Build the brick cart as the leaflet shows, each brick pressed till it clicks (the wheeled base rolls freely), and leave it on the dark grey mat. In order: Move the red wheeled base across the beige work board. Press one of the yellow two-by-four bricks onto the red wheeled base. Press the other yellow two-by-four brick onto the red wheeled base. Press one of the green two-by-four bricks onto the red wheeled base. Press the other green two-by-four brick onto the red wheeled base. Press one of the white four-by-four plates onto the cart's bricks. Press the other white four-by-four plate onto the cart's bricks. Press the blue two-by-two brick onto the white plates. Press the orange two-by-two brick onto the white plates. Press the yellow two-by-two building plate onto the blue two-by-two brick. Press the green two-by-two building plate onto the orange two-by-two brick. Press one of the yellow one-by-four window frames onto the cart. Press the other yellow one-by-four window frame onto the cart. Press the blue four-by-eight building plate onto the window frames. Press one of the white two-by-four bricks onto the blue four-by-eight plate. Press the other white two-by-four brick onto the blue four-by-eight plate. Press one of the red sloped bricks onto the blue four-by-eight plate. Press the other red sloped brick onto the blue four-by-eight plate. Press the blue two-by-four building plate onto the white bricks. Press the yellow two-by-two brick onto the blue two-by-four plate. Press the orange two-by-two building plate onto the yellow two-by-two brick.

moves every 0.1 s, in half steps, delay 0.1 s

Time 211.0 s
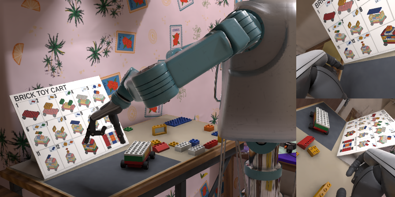C514 R508615686500600500420500440017t517524607i517570607m506543574e590547727 L462615577500600500600500492071t515512623i515395624m506456575e502556504

L576514572500538500500t500488501i500513495
L583516578500542500500t500490500i499510488e490526538
L587518581500542500500i500511485e490528545
L587518581501542498500t500498498i501511488e490530551
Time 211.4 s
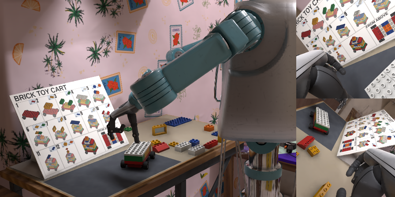C514 R508615686500600500420500440017t517524607i517570607m506543574e590547727 L478618592500600499594500466048t515498626i515415620m506456575e501561510

L587518581501542498500t501495493i502510493e492532555
L588518582500544500500t501490486i501502498e495532562
L588518582500544500500t501488483i501505500e496532566
L588518579501542498500t500490487i500503500e498530570
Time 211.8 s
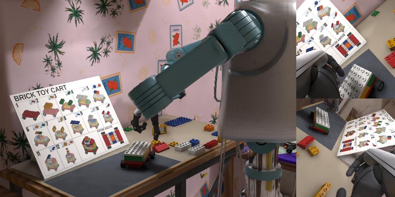C514 R508615686500600500420500440017t517524607i517570607m506543574e590547727 L496622609499600499579500439035t516491620i517427607m506456575e499568522

L587516581501542498500t500491493e500526574
L587516581500542500500t499499500i500503499e504522579
L587516581500542500500t500493498i501509497m500500497e508518580
L585518580501542498500t501497499i500500501m501500500e511516580
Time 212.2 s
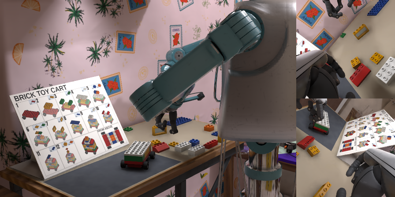C514 R508615686500600500420500440017t517524607i517570607m506543574e590547727 L515626626500600499556500417022t516480607i517430607m506456575e500574539

L582516577501542498500t501496499i500498501m500500501e512512578
L570514566501540498500m500500502e510504569
L558514553501536498500
L540526537501528498500
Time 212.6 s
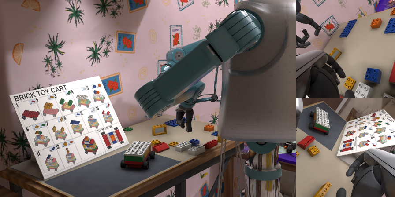C514 R508615687500600500420500440017t517524607i517570607m506543574e590547727 L532630642500600499529500404018t517476606i517431608m506456575e502576555

L525538523502520501500
L511528509
L503510502
L500500500501500498500
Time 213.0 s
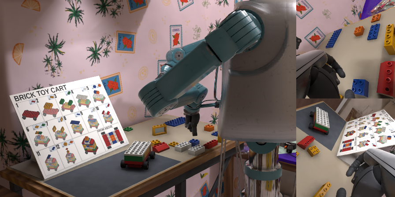C514 R508615686500600500420500440017t517524607i517570607m506543574e590547727 L538635648499600500514500401018t517476606i517430608m506456575e505578561

hold
hold
L503518502498494499500
L506536505498488499500
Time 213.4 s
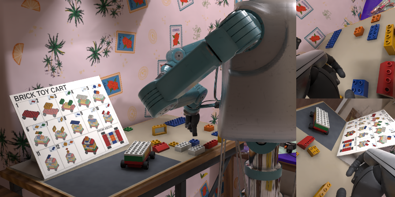C514 R508615686500600500420500440017t517524607i517570607m506543574e590547727 L538636648500600500514501401018t517476606i517430608m506456575e504578561

L506538505500490500500
L503528502
L500514500
hold
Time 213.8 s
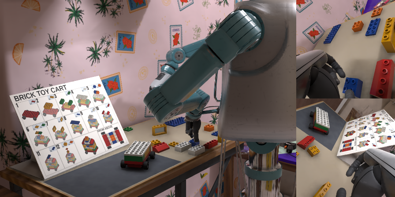C514 R508615686500600500420500440017t517524607i517570607m506543574e590547727 L539642649500600500520500402018t517476606i517430608m506456575e509582561

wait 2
Lt500495500i500505500
hold
Li500505500
Lt501498499i501503499m500500499
L500502500t501491496i502509495m500500497
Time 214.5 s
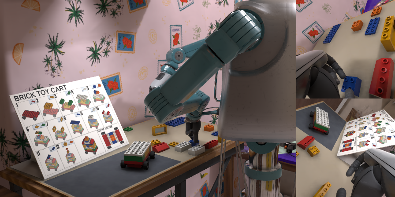C514 R508615686500600500420500440017t517524607i517570607m506543574e590547727 L539643648500600500519500402015t517474607i517433608m506456574e509582561

Lt502484493i503515492
Lt502482492i503516491m500500497
Lt502481492i503518491m500500497
Lm500500497
Lm500500497
Lm500500497
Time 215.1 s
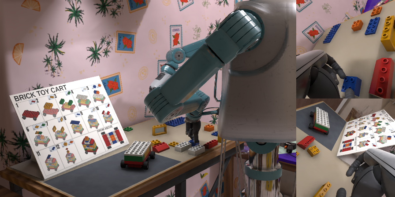C514 R508615686500600500420500440017t517524607i517570607m506543574e590547727 L539643648500600500519500402015t517474607i517433608m506456569e509582561

hold
Lm500500497
hold
Lm500500497
L498496499
L492474494500496500500e485486496
L478448485500494500500m500499499
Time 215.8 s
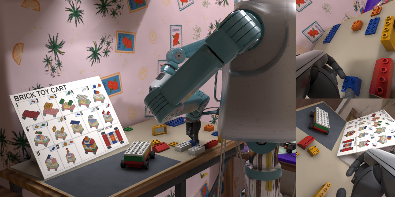C514 R508615686500600500420500440017t517524607i517570607m506543574e590547727 L539643648500600500519500402015t517474607i517433608m506456564e509582561

L453438466498488499500
L431438448498484499500
L419440438498484499500
L414444435498484499500e459450422
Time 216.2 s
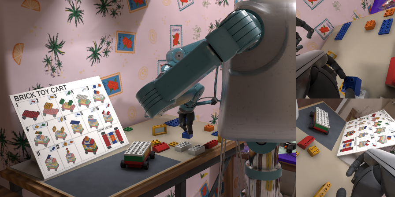C514 R508615687500600500420500440017t517524607i517570607m506543574e590547727 L530631642501600500527500404015t517474607i517433608m506455563e502576554

L409454431498484499500e466448417
L408468430498484499500e477452413
L406486426498484499500e488458412
L404498427500486500500e498462415
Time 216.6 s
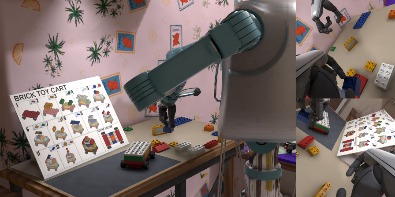C514 R508615686500600500420500440017t517524607i517570607m506543574e590547727 L511621627502600499538499408015t517474607i517433608m506455563e495566536

L412508434500486500500e504468427
L422512441498488499500
L442524454498490499500
L461530469500490500500
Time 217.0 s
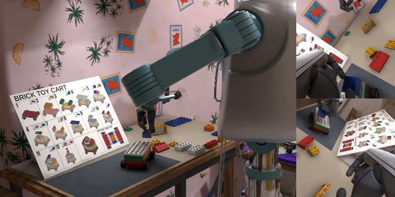C514 R508615686500600500420500440017t517524607i517570607m506543574e590547727 L493622613502600499547498412015t517474607i517433608m506455563e495559520

L481522485
hold
hold
hold
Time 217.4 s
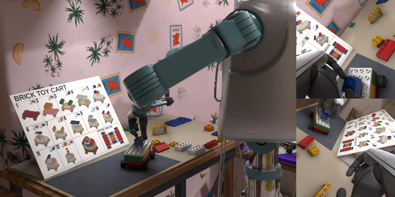C514 R508615686500600500420500440017t517524607i517570607m506543574e590547727 L487626609502600499551498414015t517474607i517433608m506455563e496559517

hold
L500504500497500500500
L497506500494502501500
L497506500
L497504500
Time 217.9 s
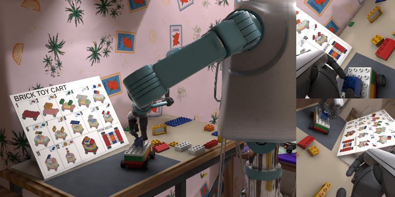C514 R508615686500600500420500440017t517524607i517570607m506543574e590547727 L487627609502600498551497414015t517474607i517433608m506455563e496559518

L499506502
L499506502t501481491i503517492
L500510500
L501516498
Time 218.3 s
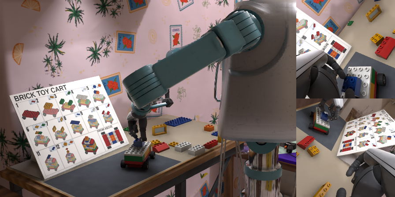C514 R508615686500600500420500440017t517524607i517570607m506543574e590547727 L487627609502600497550496414015t517474607i517433608m506455563e496560519

L500520497498500499500
L500520497
hold
L501516496496498499500
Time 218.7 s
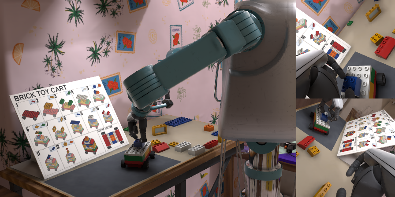C514 R508615686500600500420500440017t517524607i517570607m506543574e590547727 L487628610502600497550497414015t517475607i517433607m506455563e496560519

L499510494497498500500
L501504496
L500504497500500500500
hold
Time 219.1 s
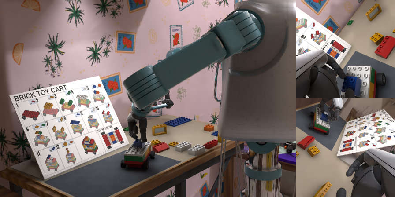C514 R508615686500600500420500440017t517524607i517570607m506543574e590547727 L487628609502600497551496414015t517475607i517433607m506455563e496560519

hold
hold
Ri500500501
Rt500498503i500504506m500500504
Rt501489513i501515515m499502521
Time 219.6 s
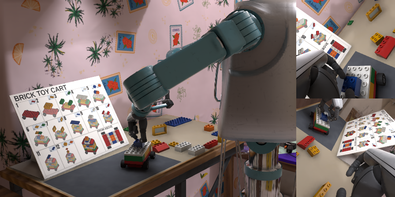C514 R508615686500600500420500440017t517524607i517570607m506543574e590547727 L487628609502600497551497414015t517475607i517433608m506455563e496560519

Rt501476517i504528517m498523542
Rt499472513i506530510m500555545
Rt500474504i505518502m501555530
Rt498485499i504506499m502538511
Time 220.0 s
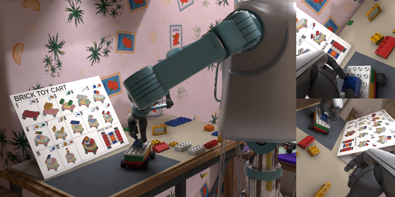C514 R508615686500600500420500440061t518503624i520597626m504562615e590547727 L487628609502600497551497414015t517475607i517433608m506455563e496560519

Ri502503499m501520500
Rt498497500
hold
Ri500501500m500502500
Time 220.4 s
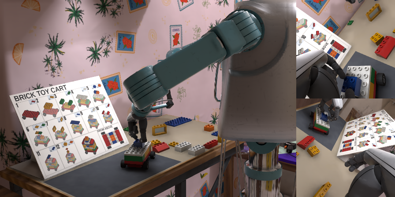C514 R508615686500600500420500440096t516489623i524605624m506604625e590547727 L487628609502600497551497414015t517475607i517433608m506455563e496560519

hold
hold
L500500500500500500500
hold
Lt501480490
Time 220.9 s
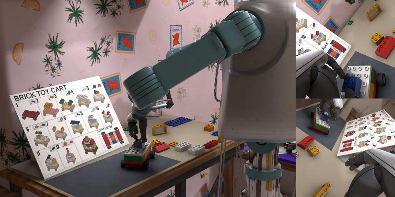C514 R508615686500600500420500440096t515488623i524606624m506606625e590547727 L487628609501600497551497414015t517475607i517433608m506455563e496560519

hold
hold
R528506504500498500500t500510501i500491501m500494500 Lt500489496i501509497
R558514510500494500500t500516501i500485501m500489500 Lt501500500i500501500
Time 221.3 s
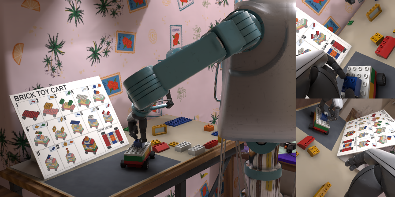C514 R508615686500600500420500440096t515488623i524606624m506606625e590547727 L487628609501600497551497414015t517475607i517433608m506455563e496561519

R586520514500492500500t500515501i500485501m500488500 Lt500501500i500499500
R599524517500490500500t500512500i500488500m500488500 Lt500502500i500498500
R609526517500490500500t500512500i500488500m500488500 Lt500502500
R612526517498490499500t500514500i500489500m500488500 Lt500501500i500498500m500500501
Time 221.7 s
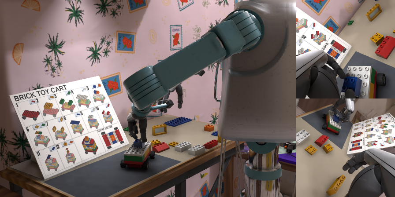C514 R524619689500600500424500436072t515504624i524589626m506594625e604545729 L487628609501600497551497414016t517476607i517433608m506455563e496560519

R610526518498490499500t500506500i500490500m500488500 Lt500500499m500501505
R608526519501488498500t500504500i500495500m500489500 Lm500500506
R600526518501488498500t500502500i500496500m500495500 Lt500499499m500500506
R586526514498490499500t500503500m500496500 L498496499m500500506
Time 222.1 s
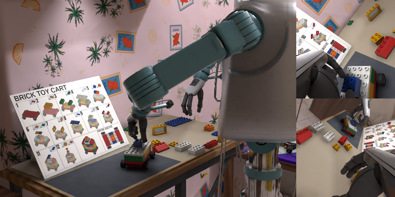C514 R547624693500600500429500430048t515515624i524577625m506579625e622540729 L487628609502600497551497414018t517477607i517431608m506456567e496560519

R561534510498492499500t500499500i500499500m500499500 L499478494500494500500m500501505
R536540506501494498500t500506499i500496499m500495499 L501458483500488500500
R516528502t500502500i501500500m500499500 L499454459502480501500m500500502
R504512501t500506500i500497500m500497500 L501460437502474501500
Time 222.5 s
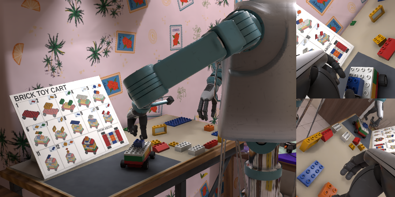C514 R561631695500600500433500426043t515516624i524575625m506575625e628537728 L487624608502600497554497416017t517476606i517431608m506457573e496559517

Rt500499500i500502500m500502500 L503470426502474501500
Rm500501500 L501480427502478501500
Ri500502500 L501486437502482501500
L502490448502486501500
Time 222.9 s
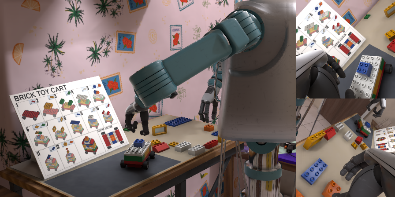C514 R562633695500600500433500426040t515519624i524574625m506575625e628538728 L487617593501600499568499427017t517476606i517431608m506456574e502555504

L501494470500492500500
L500498490
hold
hold
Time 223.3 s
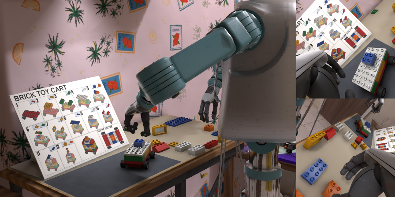C514 R562633695500600500433500426042t515518624i524575625m506575625e628538728 L487615586500600500573500432017t517476606i517431608m506456574e506552498

hold
R499518502
R498538503499500502500
R499542502
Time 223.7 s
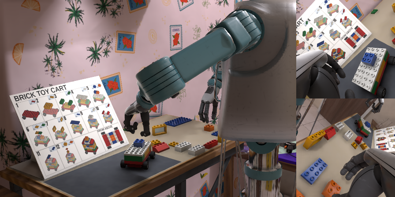C514 R562634695500600500433500425042t515518624i524575625m506575625e627539728 L487615586500600500573500432017t517476606i517431608m506456574e505552498

R499534502
R502520501
hold
hold
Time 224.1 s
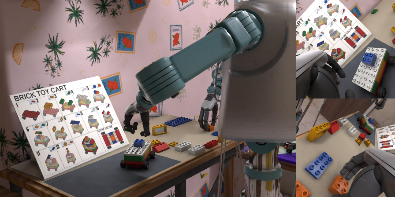C514 R561641696500600500433500425042t515518624i524575625m506575625e624543728 L487615587500600500573499432017t517476606i517431608m506456574e505552498

hold
Rt500505500i500495500m500496500
hold
Ri500495500m500496500
Rt500504500i500495500m500496500
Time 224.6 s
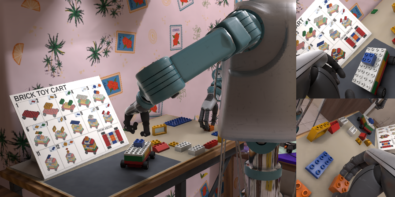C514 R561641696500600500433500425034t515522624i524571625m506572625e624543728 L487615587500600500573499432017t517476606i517431608m506456574e505552498

Ri500495500m500496500
Rt500503500i500495500m500496500
Rt500498500i500501500m500495500
Rt500506499i499497499m500498499
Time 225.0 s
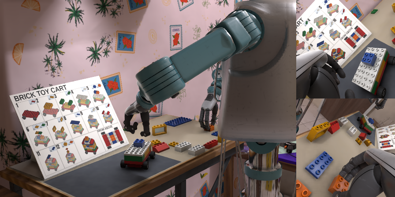C514 R561641696500600500433500426029t515523624i524567626m506568625e624543728 L487615587500600500573499432017t517476606i517431608m506456574e505552498

Rt502521494i499490497m500492497
Rt503535488i498483495m499487494
Rt504536486i498482494m499484493
Ri497481494m499483493
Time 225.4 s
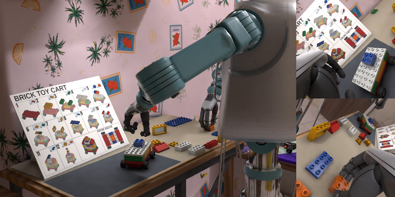C514 R561641696500600500433500426026t515526624i524567625m506567625e624543728 L487615587500600500573499432017t517476606i517431608m506456574e505552498

hold
hold
hold
R490472490500504500500 L490478477
